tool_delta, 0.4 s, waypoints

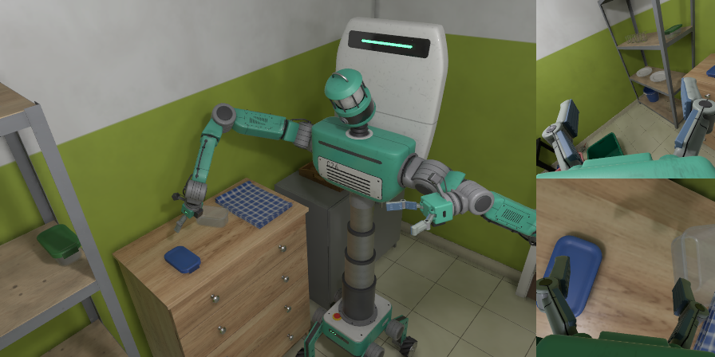R -430 1054 1401, -35 90 27, 60 -1 80, 116. L 281 684 863, -97 7 -22, -21 15 97, 116. Base. Camera 2128, -4 52 85, 100 9 0

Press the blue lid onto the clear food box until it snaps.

R451408539493498516500 L500499499500500500500 B500500500
